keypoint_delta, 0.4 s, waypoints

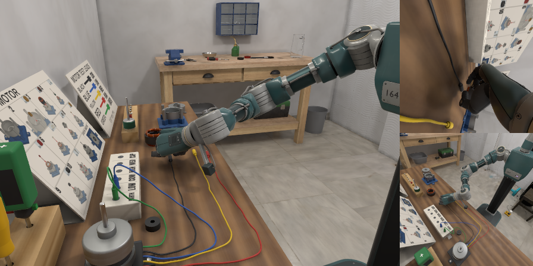R -97 384 750, -13 64 76, -98 1 -18, 9, tips 17 30 107, 18 64 108, 6 43 74, -10 41 66, -21 39 60. Base. Camera 1222, 0 38 92, 100 1 0

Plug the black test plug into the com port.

R501519500504499501495499500t500499500i500499500m500500500r500500499l500500500 B500500500
